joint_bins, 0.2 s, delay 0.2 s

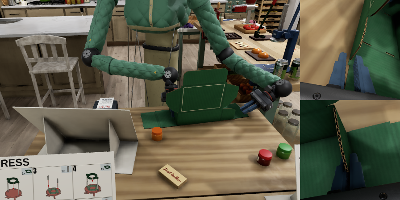R joints 42 2 -91 93 13 -73 63, 542 336 809, 45 29 -84, 54 -84 0, 3. L joints -20 24 43 92 91 -96 -78, 418 661 841, 46 -73 -50, -77 -61 19, 14. Torso joints 873. Base. Camera 1483 617 1449, -80 -35 -49, -40 92 -2

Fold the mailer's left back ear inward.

128 128 128 128 128 128 128 0 132 127 122 132 121 131 181 0 128 128 128 128
